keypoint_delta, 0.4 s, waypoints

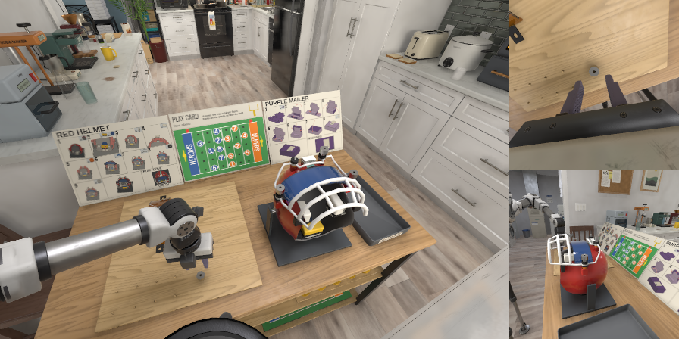R -162 603 259, -1 100 0, 99 1 11, 40. Base. Head -25 43. Camera 704, 0 68 73, 100 0 0

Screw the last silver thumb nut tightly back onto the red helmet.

R499571497499500498499501500 B500500500 E499500
